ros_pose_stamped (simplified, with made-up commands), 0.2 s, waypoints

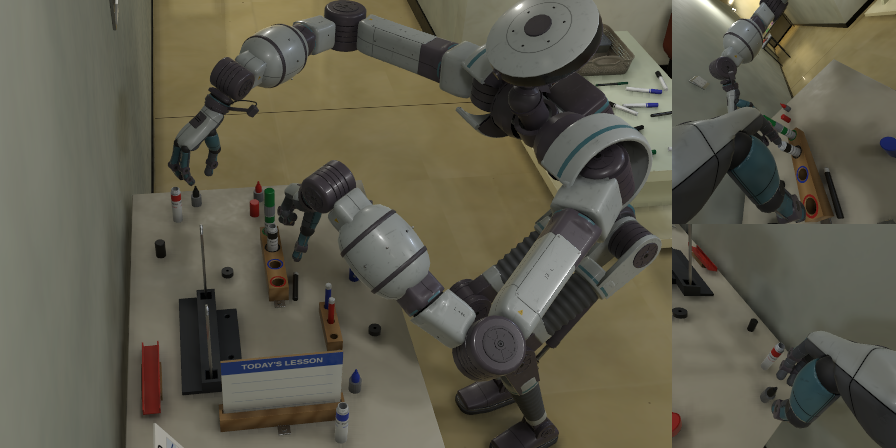R 818 -396 90, 1 0 -100, 99 17 1, 34, tips 22 31 153, 34 85 155, 9 85 154. L 720 -31 139, 28 -9 -96, 13 99 -5, 71, tips 22 4 153, 21 -120 154, 8 -54 93. Base. Camera 1307 1384 1384, -35 -70 -62, -91 41 4
right_pose: {position: {x: 0.8184, y: -0.3956, z: 0.0897}, orientation: {x: 0.644, y: 0.765, z: 0.002, w: 0.002}}
right_gripper: {position: 0.0338}
right_thumb: {thumb_x: 0.0217, thumb_y: 0.0307, thumb_z: 0.1529}
right_index: {index_x: 0.0342, index_y: 0.0848, index_z: 0.1548}
right_middle: {middle_x: 0.0094, middle_y: 0.0849, middle_z: 0.1542}
left_pose: {position: {x: 0.7198, y: -0.0305, z: 0.1387}, orientation: {x: 0.063, y: 0.987, z: -0.035, w: 0.142}}
left_gripper: {position: 0.0707}
left_thumb: {thumb_x: 0.0217, thumb_y: 0.0038, thumb_z: 0.1530}
left_index: {index_x: 0.0214, index_y: -0.1204, index_z: 0.1541}
left_middle: {middle_x: 0.0084, middle_y: -0.0543, middle_z: 0.0927}
base: {forward: 0.0000, left: 0.0000, turn_left: 0.000}

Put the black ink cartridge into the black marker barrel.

right_gripper: {position: 0.0337}
right_thumb: {thumb_x: 0.0218, thumb_y: 0.0306, thumb_z: 0.1528}
right_index: {index_x: 0.0341, index_y: 0.0849, index_z: 0.1548}
right_middle: {middle_x: 0.0093, middle_y: 0.0850, middle_z: 0.1542}
left_pose: {position: {x: 0.7194, y: -0.0210, z: 0.1229}, orientation: {x: 0.134, y: 0.977, z: -0.035, w: 0.160}}
left_index: {index_x: 0.0215, index_y: -0.1204, index_z: 0.1541}
left_middle: {middle_x: 0.0081, middle_y: -0.0546, middle_z: 0.0929}
base: {forward: -0.0001, left: -0.0001, turn_left: 0.000}
